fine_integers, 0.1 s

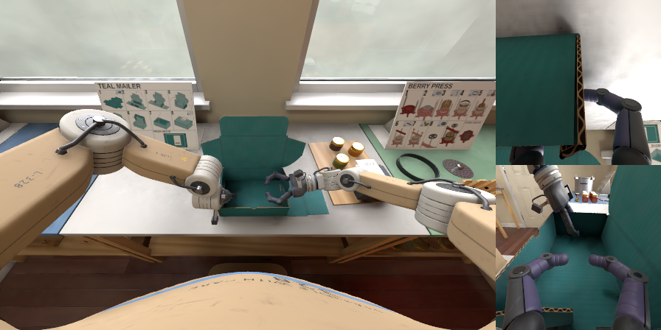R 404 -63 864, -1 97 -25, 100 1 -1, 28, tips 0 -22 130, 0 22 130. L 402 100 813, 46 -1 -89, 0 100 0, 4, tips 0 11 129, 0 -10 129. Base. Head 0 52. Camera 94 0 1403, 62 0 -79, 0 -100 0
40352,-6281,86428,-13845,-13941,-10668,2792,0,-2211,12967,0,2240,13050,40159,9969,81274,26,26602,-71,435,0,1119,12861,0,-976,12878,0,0,0,8,9008

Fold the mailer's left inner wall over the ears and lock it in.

39825,-6432,85603,-13711,-13807,-10874,2785,0,-2285,13021,0,2212,13037,40246,10300,81256,30,26601,-13,0,0,319,12461,0,124,12378,-1,0,0,36,8992
